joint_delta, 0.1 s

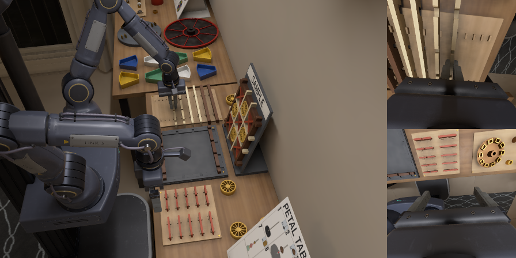R joints 4 -7 1 110 -21 76 1, 322 -307 239, 0 0 -100, 0 -100 0, 110. L joints 14 29 6 114 -37 40 -69, 409 268 23, 0 0 -100, -100 0 0, 7. Torso joints 433. Base. Camera 372 -904 1073, 7 69 -72, 99 -13 -3

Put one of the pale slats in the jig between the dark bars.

L499496501501502503500493 B500500500
